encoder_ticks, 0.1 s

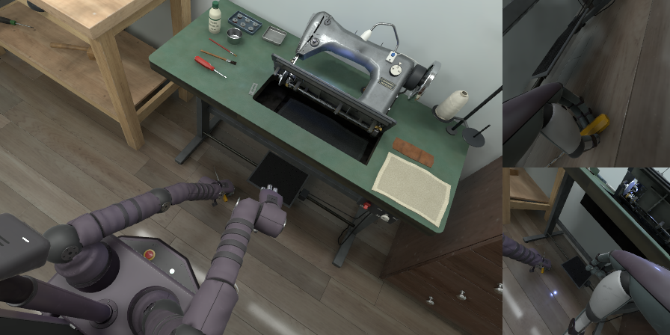R joints 5 -7 11 122 -14 31 -10, 499 -250 639, 0 0 -100, 94 34 0, 114, tips 15 -25 137, 21 109 140, 4 110 141, -13 110 136, -28 111 118. L joints -6 112 -3 29 1 5 -41, 730 3 16, 12 8 -99, -78 63 -4, 16, tips 16 -19 140, 22 -49 141, 4 -50 140, -13 -48 136, -27 -46 121. Torso joints 58. Camera 80 -315 1646, 47 16 -87, 53 -84 14
2107,1965,2179,3441,1891,2405,1933,114,15,-25,137,21,109,140,4,110,141,-13,110,136,-28,111,118,1978,3323,2012,2381,2060,2099,1587,16,16,-19,140,22,-49,141,4,-50,140,-13,-48,136,-27,-46,121,58

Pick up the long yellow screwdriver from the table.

2107,1964,2178,3442,1892,2404,1932,114,15,-25,138,21,109,140,4,110,141,-13,110,136,-28,112,118,1974,3296,2011,2426,2072,2081,1579,1,19,-65,122,18,-25,128,5,-39,134,-11,-44,134,-27,-46,121,58
